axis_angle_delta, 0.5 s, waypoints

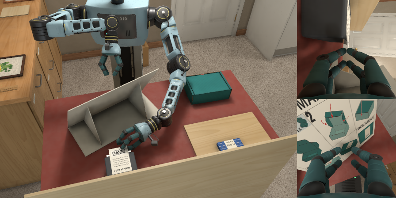R 417 4 208, 62 -2 -79, -3 -100 -1, 23, tips 18 -19 132, 19 19 132, -19 19 131, -19 -19 131. L 717 82 77, 59 -80 -14, 8 -11 99, 0, tips 19 8 131, 19 -8 131, -19 -7 132, -19 7 132. Base. Camera 1306 227 975, -69 -4 -72, -5 100 0

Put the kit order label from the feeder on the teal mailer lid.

right position: -0.1 0.1 0.0; rotation: 0.07 -0.14 0.99 0.5; thumb: 0.0 0.0 -0.1; index: 0.0 0.0 0.0; middle: 0.0 0.1 0.0; ring: 0.0 -0.1 0.0
left position: 0.3 0.1 4.6; rotation: 0.78 -0.06 0.62 0.4; gripper: 0.0; thumb: 0.0 -2.7 -1.9; index: 0.0 4.0 -3.3; middle: 0.0 4.2 -3.6; ring: 0.0 -4.2 -3.6
base: 0.0 0.0 0.0
